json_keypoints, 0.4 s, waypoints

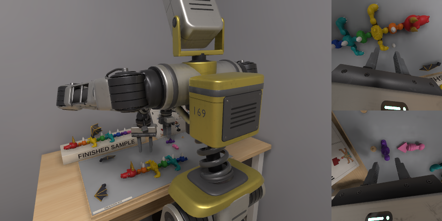R 495 -143 70, 0 0 -100, -100 7 0, 43. L 346 63 100, 0 0 -100, 56 83 0, 38. Base. Camera -405 377 516, 83 -48 -27, -51 -86 -4
{"right": {"points": [495.2, -143.9, 189.8, 526.7, -145.6, 69.8, 464.1, -141.4, 69.7]}, "left": {"points": [346.5, 63.4, 219.8, 362.5, 87.7, 99.8, 330.1, 39.1, 99.8]}, "base": [0.0, 0.0, 0.000]}

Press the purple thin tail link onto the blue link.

{"right": {"points": [495.1, -144.2, 189.8, 526.6, -145.7, 69.8, 463.9, -141.6, 69.7]}, "left": {"points": [364.7, 114.7, 224.1, 384.9, 135.6, 104.1, 343.6, 94.2, 104.2]}}
